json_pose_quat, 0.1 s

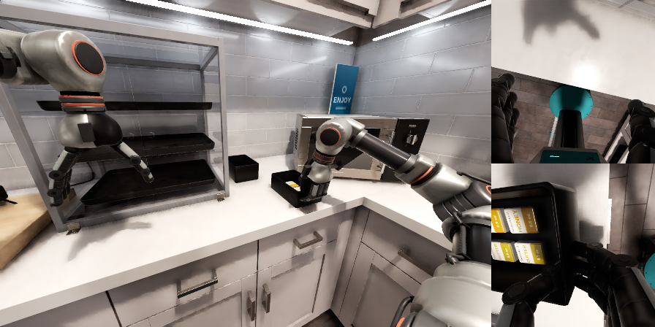R 437 -510 52, 27 -5 -96, -95 17 -28, 0, tips 0 -11 144, 23 6 146, 0 6 146, -23 6 146. L 558 22 189, 0 0 -100, 0 -100 0, 126, tips 0 76 145, 23 -74 147, 0 -74 147, -23 -74 147. Base. Camera 128 -51 346, 79 -52 -33, -55 -84 0
{"right": {"position": [0.437, -0.510, 0.052], "rotation": [0.089, -0.634, 0.761, -0.107], "gripper": 0.000, "thumb": [0.000, -0.011, 0.144], "index": [0.023, 0.006, 0.146], "middle": [0.000, 0.006, 0.146], "ring": [-0.023, 0.006, 0.146]}, "left": {"position": [0.558, 0.022, 0.189], "rotation": [0.000, 1.000, 0.000, 0.000], "gripper": 0.126, "thumb": [0.000, 0.076, 0.145], "index": [0.023, -0.074, 0.147], "middle": [0.000, -0.074, 0.147], "ring": [-0.023, -0.074, 0.147]}, "base": [0.000, 0.000, 0.000]}

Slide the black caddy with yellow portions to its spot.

{"right": {"position": [0.437, -0.510, 0.053], "rotation": [0.088, -0.633, 0.761, -0.107], "thumb": [0.000, -0.007, 0.142], "index": [0.023, 0.003, 0.145], "middle": [0.000, 0.003, 0.145], "ring": [-0.023, 0.003, 0.145]}}
